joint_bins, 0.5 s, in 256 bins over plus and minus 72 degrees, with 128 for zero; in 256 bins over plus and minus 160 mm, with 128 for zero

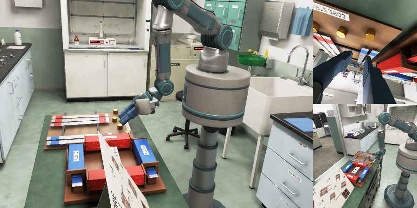R joints -50 59 128 25 -55 4, 433 347 970, 69 28 -67, -38 93 0, 34. Torso joints 415. Base. Camera 172 1477 1492, 9 -93 -35, -99 -12 6

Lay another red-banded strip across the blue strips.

156 132 117 105 134 122 96 128 128 128 128
